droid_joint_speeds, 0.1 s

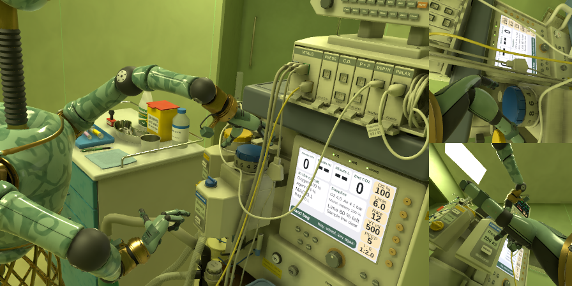R joints 78 10 42 97 -60 92 -29, 426 61 1041, 70 68 -21, 26 3 97, 18, tips 104 15 34, 19 58 107, 4 34 54. L joints 134 -1 40 51 -78 -69 39, 561 156 1226, 9 48 -87, -98 -11 -17, 81, tips 12 21 98, 17 -94 102, 4 -97 101. Torso joints 771. Camera 532 -753 1571, -6 93 -36, 99 9 8

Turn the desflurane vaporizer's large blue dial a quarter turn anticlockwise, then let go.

[0.23, 0.27, -0.11, 0.76, -0.11, 0.23, -0.35, 0.86, 0.000, 0.000, 0.000, -0.005, -0.028, -0.018, 0.000, 0.000, 0.000, 0.57, 0.14, 0.24, 0.71, -0.02, -0.39, 0.35, 0.00, 0.000, 0.000, 0.000, 0.000, 0.000, 0.000, 0.000, 0.000, 0.000, -0.023]
